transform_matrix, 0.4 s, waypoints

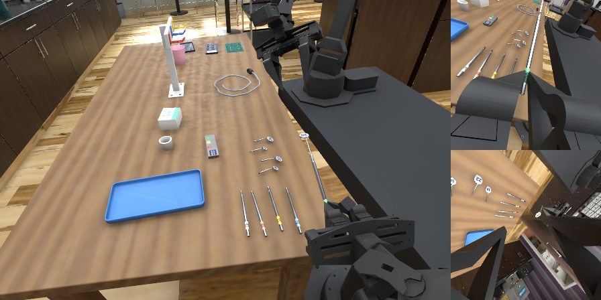R 305 -195 1043, 11 72 -69, -69 55 47, 57. L 329 68 923, -5 -89 -45, -100 5 2, 5. Camera 537 320 1315, -10 -76 -64, -98 19 -7
right matrix: -0.717 -0.688 0.111 0.305 -0.420 0.553 0.719 -0.195 -0.556 0.469 -0.686 1.043; gripper: 0.057
left matrix: -0.001 -0.999 -0.052 0.329 -0.447 0.047 -0.893 0.068 0.894 0.023 -0.447 0.923; gripper: 0.005

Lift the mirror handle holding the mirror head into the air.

right matrix: -0.999 0.014 0.031 0.315 0.033 0.637 0.770 -0.162 -0.009 0.771 -0.637 1.032; gripper: 0.053
left matrix: -0.001 -0.999 -0.052 0.329 -0.447 0.047 -0.893 0.068 0.894 0.023 -0.447 0.924; gripper: 0.000
